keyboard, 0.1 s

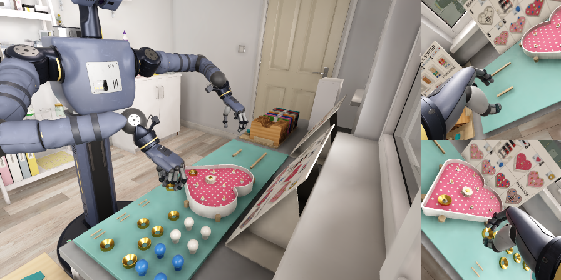R -97 408 606, 0 100 1, 98 0 -22, 23, tips 15 25 125, 24 63 126, 6 64 125, -10 41 60, -21 40 55. L 122 346 992, 0 100 0, -84 0 54, 56, tips 15 -11 124, 24 -82 126, 6 -82 125, -10 -40 66, -22 -39 59. Base. Camera 489, 2 39 92, 100 -6 0

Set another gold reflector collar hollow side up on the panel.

R> d15 w16 x15 L> x1
